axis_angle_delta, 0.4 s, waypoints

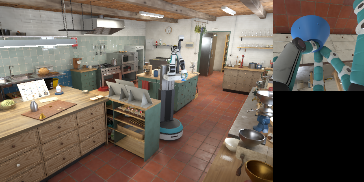R 499 1 358, 5 26 -96, 20 94 27, 4, tips 0 -10 146, 89 -29 145, 6 8 145, -6 8 146, -89 -29 145. Base. Camera 2812 -1474 975, -92 27 -30, 29 96 0

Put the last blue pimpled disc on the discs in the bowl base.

position: 0.0 0.0 0.0; rotation: 0.08 -0.99 -0.08 0.1; gripper: 0.0; thumb: 0.0 0.6 -0.3; index: 0.0 0.0 0.0; middle: -0.4 -0.6 -0.4; ring: 0.3 -0.4 -0.2; little: 0.0 0.0 0.0
base: -9.6 -5.9 1.0
